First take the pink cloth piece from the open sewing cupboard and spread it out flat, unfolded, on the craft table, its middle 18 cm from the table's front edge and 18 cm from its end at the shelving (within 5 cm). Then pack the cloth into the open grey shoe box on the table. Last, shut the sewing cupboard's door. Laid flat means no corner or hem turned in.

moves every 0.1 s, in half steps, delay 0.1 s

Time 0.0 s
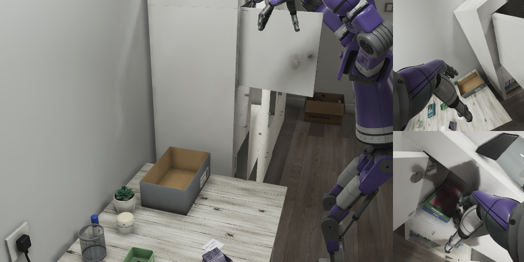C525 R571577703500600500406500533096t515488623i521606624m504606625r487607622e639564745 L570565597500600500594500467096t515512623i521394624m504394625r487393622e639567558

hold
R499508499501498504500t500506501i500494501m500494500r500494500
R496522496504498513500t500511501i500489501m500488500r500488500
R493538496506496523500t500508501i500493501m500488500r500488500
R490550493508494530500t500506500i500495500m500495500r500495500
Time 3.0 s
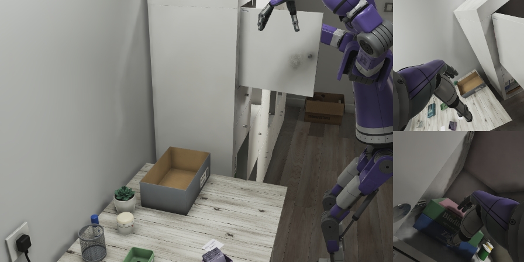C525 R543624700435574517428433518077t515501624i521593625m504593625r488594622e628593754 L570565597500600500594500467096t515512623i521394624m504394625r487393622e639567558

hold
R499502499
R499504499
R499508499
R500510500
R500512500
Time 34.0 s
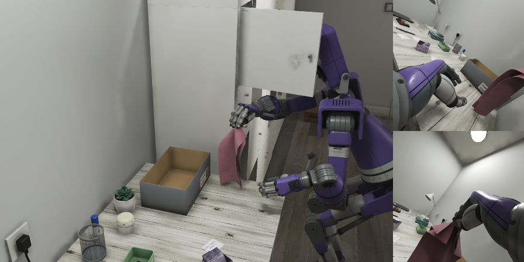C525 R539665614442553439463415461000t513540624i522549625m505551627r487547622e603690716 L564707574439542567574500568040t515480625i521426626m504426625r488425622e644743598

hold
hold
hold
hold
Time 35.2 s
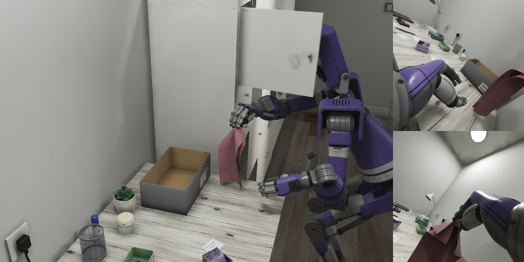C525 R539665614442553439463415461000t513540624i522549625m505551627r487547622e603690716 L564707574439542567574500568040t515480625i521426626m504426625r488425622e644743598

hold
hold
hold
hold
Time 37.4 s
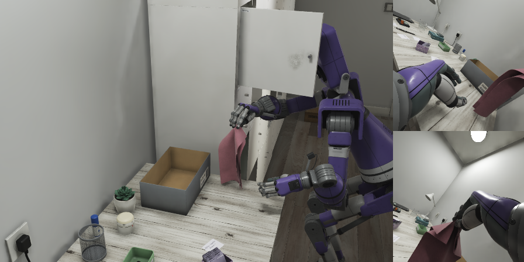C525 R539665614442553439463415461000t513540624i522549625m505551627r487547622e603690716 L564707574439542567574500568040t515480625i521426626m504426625r488425622e644743598

R500498500 L464514518494516497500
R500496500 L447522527493524496500
R500496500 L440526531491528495500
R500494500 L434526534491530495500
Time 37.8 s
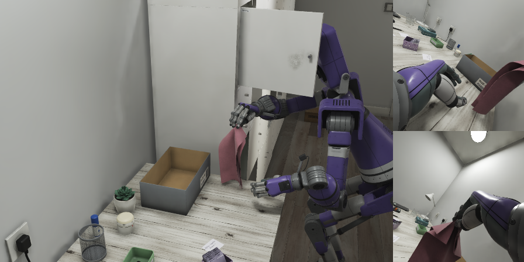C525 R540665614442553439463415461000t513540624i522549625m505551627r487547622e603690716 L557711578449546573582500558040t515480625i521426626m504426625r488425622e641742595

L434526534490528496500e456486480
R500496500e496488504 L438524532493526496500e454486484
R500496500 L444524532493524496500
R500494500 L458524535494516497500
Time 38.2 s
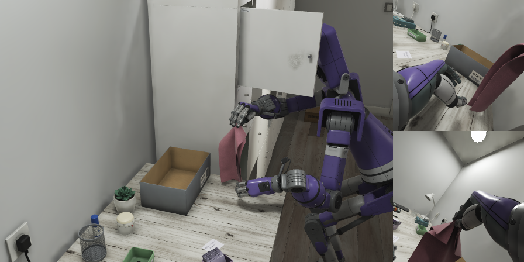C525 R539664614442553439463415461000t513540624i522549625m505551627r487547622e602689717 L544716586466551579592500540040t515480625i521426626m504426625r488425622e633739591

R500496500 L474524533
L485520530
R500498500 L492516523500500500500
R500498500 L496508513
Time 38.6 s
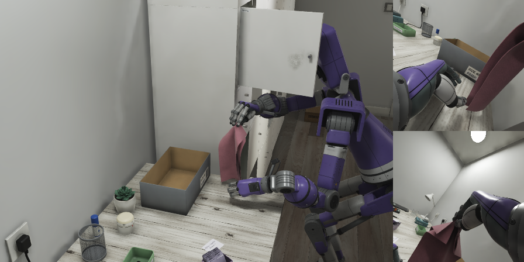C525 R539663614442553439463415461000t513540624i522549625m505551627r487547622e602688717 L539721592470553579593500536040t515480625i521426626m504426625r488425622e630739592

hold
hold
L500500500
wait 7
L497504506500504500500
L495508511500510500500
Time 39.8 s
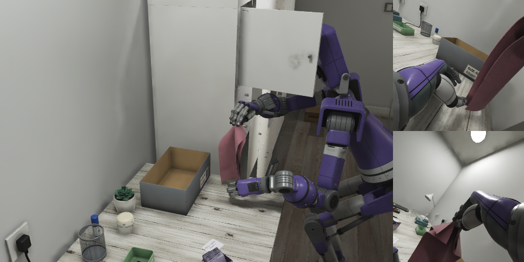C525 R539663614442553439463415461000t513540624i522549625m505551627r487547622e602687717 L539722593470553579594500535040t515480625i521426626m504426625r488425622e630740593

L490510516500514500500
L488512519501518501500
L485510519500520500500
L485508519500522500500
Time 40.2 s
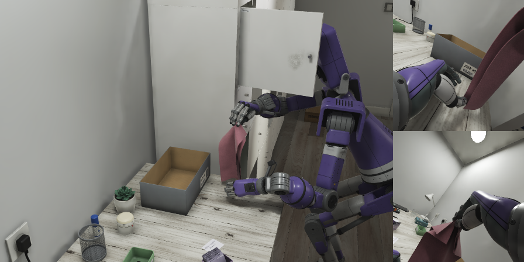C525 R539663614442553439463415461000t513540624i522549625m505551627r487547622e602687717 L537724596477553582596500527040t515480625i521426626m504426625r488425622e628739592

L486506517500524500500
L486504517500524500500
L486502520500522500500
L488502521500518500500
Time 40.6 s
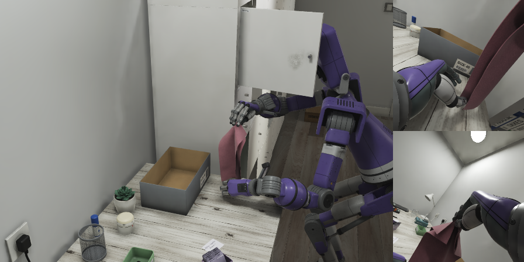C525 R540663614442553439463415461000t513540624i522549625m505551627r487547622e602687717 L535725600491553584599500510040t515480625i521426626m504426625r488425622e622736589

L491502521500516500500
L495502517500512500500
L497500511
hold
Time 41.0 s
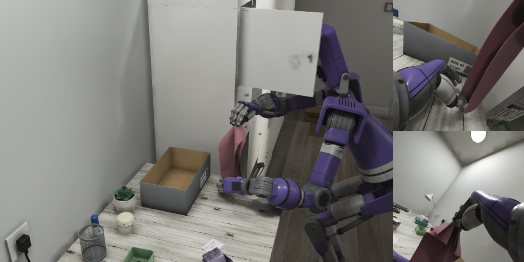C525 R539663614442553439463415461000t513540624i522549625m505551627r487547622e602687717 L533725604501553585600500498040t515480625i521426626m504426625r488425622e618733588

hold
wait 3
L503500503500502500500t500498500i500502500r500501500
L504498507500506500500t500494500i500506500m500504501r500505500
L507496510500508500500r500505500
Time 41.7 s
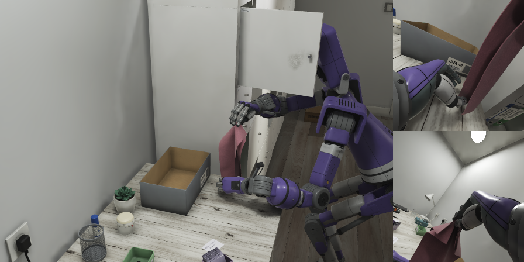C525 R539663614442553439463415461000t513540624i522549625m505551627r487547622e602687717 L533725605502553585600500497039t515480625i521426626m504426625r488425622e618733589

L507494510500506500500t500495500i500506500m500505500r500505500
L507494507500506500500t500495500i500506500m500506500r500505500
L507496507500506500500t500495500i500506500m500506500r500505500
L506498506500506500500t500495500i500507500m500506500r500505500
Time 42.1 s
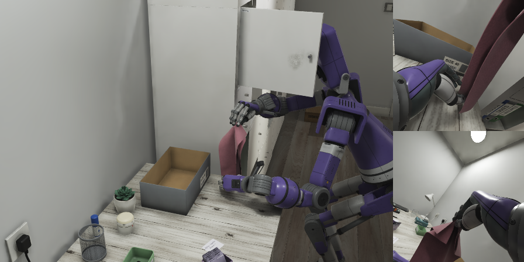C525 R540663614442553439463415461000t513540624i522549625m505551627r487547622e602687717 L535724607506553585600500493026t515474625i521434626m504431626r488432622e618733588

L506498503500506500500t500495500i500507500m500506500r500505500
L506500500500508500500t500495500i500507500m500506500r500505500
L506500500500508500500t500495500i500507500m500506500r500505500
L506500500500506500500t500495500i500507500m500506500r500505500
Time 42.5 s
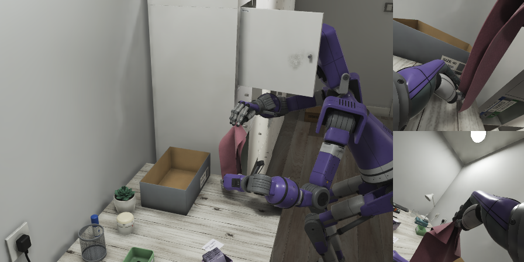C525 R540663614442553439463415461000t513540624i522549625m505551627r487547622e602687717 L537724607510553584599500488012t515467625i521442626m504439626r488438622e617732588

L506500500500506500500t500495500i500507499m500506499r500505500
L507500498t499495500i500507498m500506499r500505500
L507500498t499495500m500506500r500505500
L507500498t500493500m500505500r500506500e500504506
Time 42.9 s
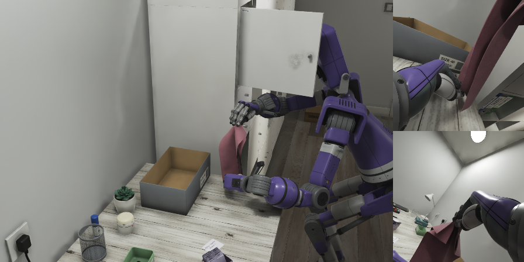C525 R539663614442553439463415461000t513540624i522549625m505551627r487547622e602687717 L538724607514553584599500484000t515463625i521449626m504446625r488444622e617732587

L506500500t500491499m500505500r500506500
Lt501492499i499503499m500502499r500506500
Lt502482493i499510496m500504497
Lt504468486i497520491m501509495
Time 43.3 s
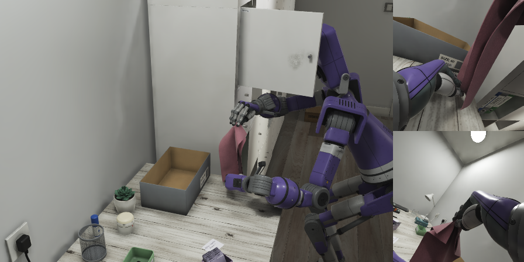C525 R539663614442553439463415461000t513540624i522549625m505551627r487547622e602687717 L539724607514553584599500484000t514460626i522448626m504452626r487451622e617733588

Lt506458478i497526487m501512494
Lt506461480
hold
hold
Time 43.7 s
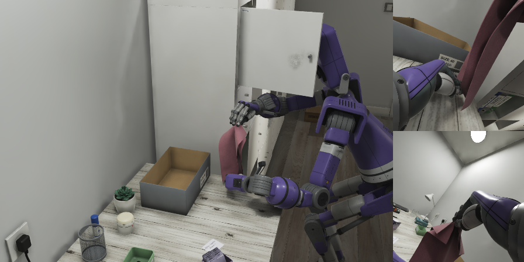C525 R540663614442553439463415461000t513540624i522549625m505551627r487547622e602687717 L539724607514553584599500484000t514455625i522449626m505453625r487454622e617733588

hold
hold
hold
Li496525487
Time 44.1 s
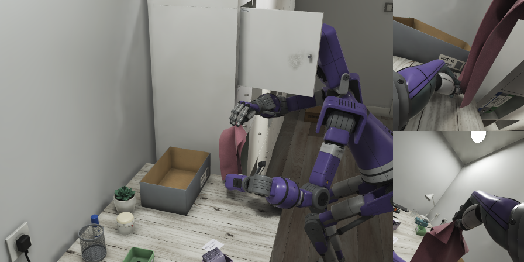C525 R540663614442553439463415461000t513540624i522549625m505551627r487547622e602687717 L539724607514553584599500484000t514454624i522448626m505453625r487454622e617733588

hold
L501496496500500503500
L501492490497498506500
L502484480497494511500
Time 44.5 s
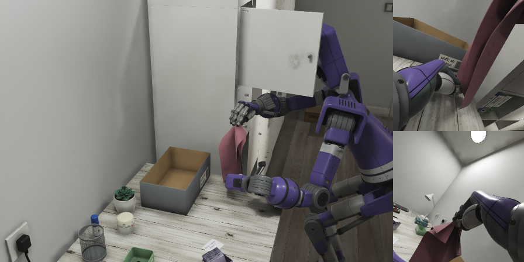C525 R540663614442553438463415461000t513540624i522549625m505551627r487547622e602687717 L539724607513553584599501484000t514453624i523449626m505453625r487454622e617733588

L505476472496490516500
L506472465496490518500
L506470462496490521500
L506468462496488521500
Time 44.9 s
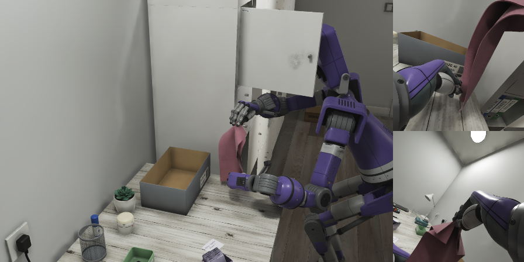C525 R540663614442553438463415461000t513540624i522549625m505551627r487547622e602687717 L540720602503556583599510489000t514453624i523449626m505453625r487454622e619733587

L508468460496488521500
L506470462496490521500
L506470462496490521500
L505474469498490517500
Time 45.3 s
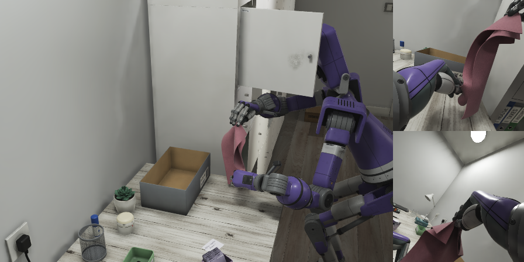C525 R540663614442553438463415461000t513540624i522549625m505551627r487547622e602687717 L540713593488558581597525497000t514452624i523449626m505453625r487454622e621733586

L504482479499494513500
L503490489499496507500
Li495524488
hold
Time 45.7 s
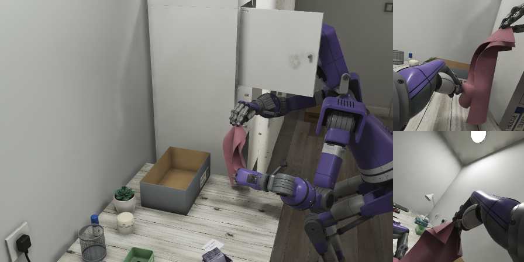C525 R539663614442553438463415461000t513540624i522549625m505551627r487547622e602687717 L541709588478557579594535501000t514452624i523449626m505453625r487454622e622733585

hold
Lm500511494
hold
hold
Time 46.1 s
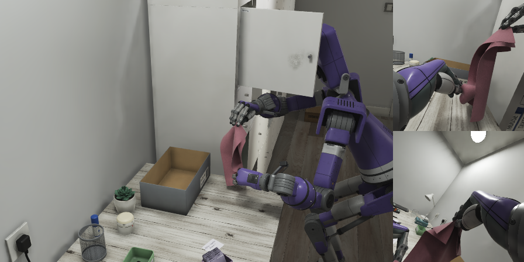C525 R539663614442553439463415461000t513540624i522549625m505551627r487547622e602687717 L541709588478557579594535501000t514452624i523449626m505453625r487454622e622733585

L499500499t506466481
hold
L500500500
hold
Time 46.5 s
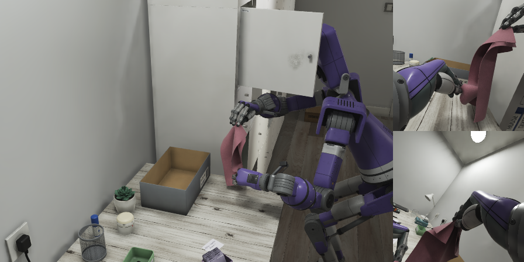C525 R539663614442553439463415461000t513540624i522549625m505551627r487547622e602687717 L541709588478557579594535501000t514452624i523449626m504453625r487454622e622733585

hold
hold
hold
hold
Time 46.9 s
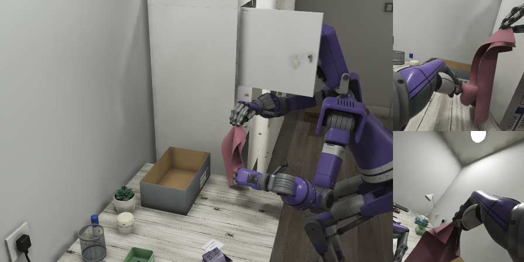C525 R540663614442553439463415461000t513540624i522549625m505551627r487547622e602687717 L541709588478557579594535501000t514452624i523449626m504453625r487454622e622733585

hold
hold
hold
hold
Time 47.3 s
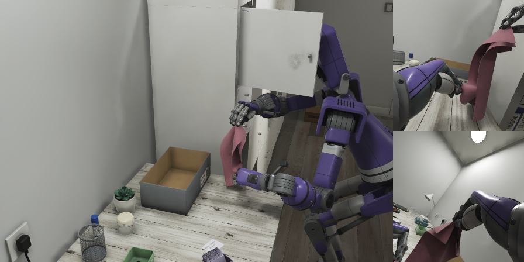C525 R539663614442553439463415461000t513540624i522549625m505551627r487547622e602687717 L541709588478557579594535501000t514452624i523449626m504453625r487454622e622733585

hold
hold
hold
hold
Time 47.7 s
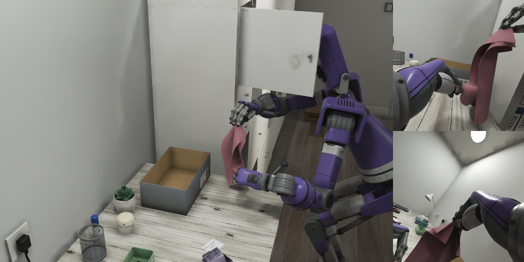C525 R539663614442553439463415461000t513540624i522549625m505551627r487547622e602687717 L541709588478557579594535501000t514452624i523449626m504453625r487454622e622733585

hold
hold
hold
hold
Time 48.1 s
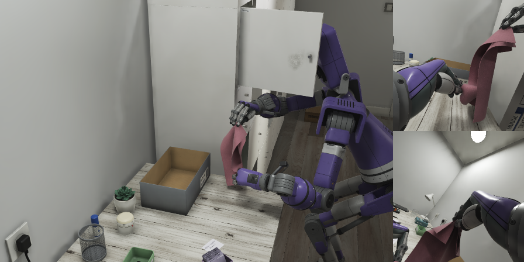C525 R539663614442553439463415461000t513540624i522549625m505551627r487547622e602687717 L541709588478557579594535501000t514452624i523449626m504453625r487454622e622733585

hold
hold
hold
hold
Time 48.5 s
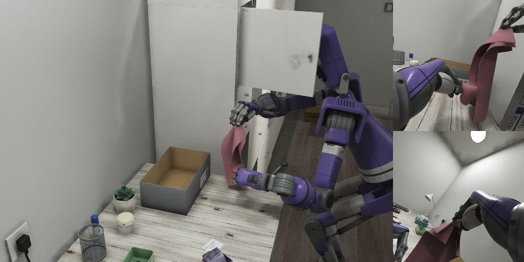C525 R539663614442553439463415461000t513540624i522549625m505551627r487547622e602687717 L541709588478557579594535501000t514452624i523449626m504453625r487454622e622733585

hold
hold
hold
hold
hold
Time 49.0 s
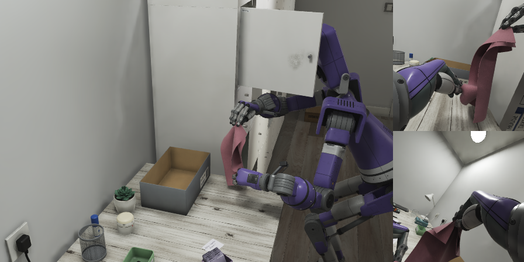C525 R539663614442553439463415461000t513540624i522549625m505551627r487547622e602687717 L541709588478557579594535501000t514452624i523449626m504453625r487454622e622733585

hold
hold
hold
hold
hold
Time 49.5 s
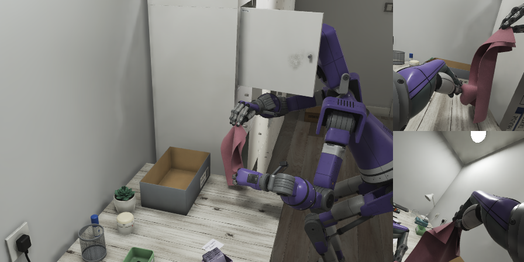C525 R539663614442553439463415461000t513540624i522549625m505551627r487547622e602687717 L541709588478557579594535501000t514452624i523449626m504453625r487454622e622733585

hold
hold
hold
hold
L499490496497500503500
